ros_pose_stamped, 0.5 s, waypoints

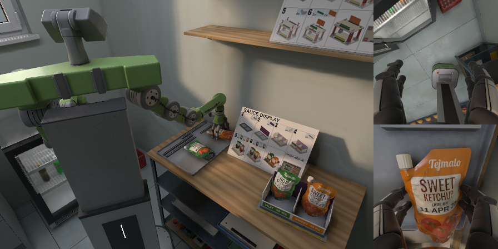R 358 -685 21, -6 -5 -100, 53 -85 1, 101, tips 18 -61 146, 18 57 147, -18 57 147, -18 -61 146. L 612 172 206, 0 0 -100, 0 -100 0, 126, tips 18 74 147, 18 -74 147, -18 -74 147, -18 74 147. Base. Camera -817 -144 931, 81 -21 -54, -28 -96 -5
right_pose: {position: {x: 0.3579, y: -0.6851, z: 0.0207}, orientation: {x: 0.960, y: 0.276, z: -0.035, w: 0.015}}
right_gripper: {position: 0.1013}
right_thumb: {thumb_x: 0.0182, thumb_y: -0.0607, thumb_z: 0.1464}
right_index: {index_x: 0.0184, index_y: 0.0566, index_z: 0.1475}
right_middle: {middle_x: -0.0184, middle_y: 0.0571, middle_z: 0.1466}
right_ring: {ring_x: -0.0184, ring_y: -0.0611, ring_z: 0.1463}
left_pose: {position: {x: 0.6120, y: 0.1724, z: 0.2063}, orientation: {x: -1.000, y: 0.000, z: 0.001, w: 0.000}}
left_gripper: {position: 0.1261}
left_thumb: {thumb_x: 0.0184, thumb_y: 0.0740, thumb_z: 0.1466}
left_index: {index_x: 0.0184, index_y: -0.0741, index_z: 0.1465}
left_middle: {middle_x: -0.0184, middle_y: -0.0741, middle_z: 0.1465}
left_ring: {ring_x: -0.0184, ring_y: 0.0741, ring_z: 0.1465}
base: {forward: 0.0000, left: 0.0000, turn_left: 0.000}

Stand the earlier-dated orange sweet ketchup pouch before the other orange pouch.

right_pose: {position: {x: 0.3620, y: -0.6926, z: 0.0167}, orientation: {x: 0.962, y: 0.270, z: -0.032, w: 0.011}}
right_gripper: {position: 0.1032}
right_thumb: {thumb_x: 0.0182, thumb_y: -0.0615, thumb_z: 0.1464}
right_index: {index_x: 0.0184, index_y: 0.0592, index_z: 0.1469}
right_middle: {middle_x: -0.0184, middle_y: 0.0559, middle_z: 0.1480}
right_ring: {ring_x: -0.0184, ring_y: -0.0617, ring_z: 0.1466}
left_pose: {position: {x: 0.6117, y: 0.1724, z: 0.2059}, orientation: {x: -1.000, y: 0.000, z: 0.000, w: 0.000}}
base: {forward: 0.0001, left: 0.0001, turn_left: 0.000}
